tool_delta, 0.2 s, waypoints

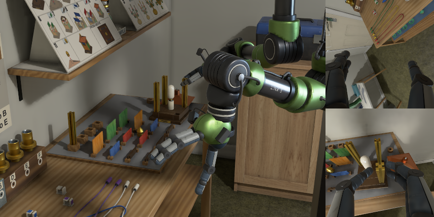R 91 635 1881, -74 58 34, 40 -2 91, 29, tips 0 -24 146, 12 22 146, -12 22 147. L 33 518 931, -62 71 -33, 63 71 33, 126, tips 0 75 145, 12 -74 147, -12 -74 147. Base. Camera 790, 0 37 93, 100 0 0

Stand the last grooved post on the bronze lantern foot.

R509496476500499500502t500500500i500501500m500501500 L500500500 B500500500
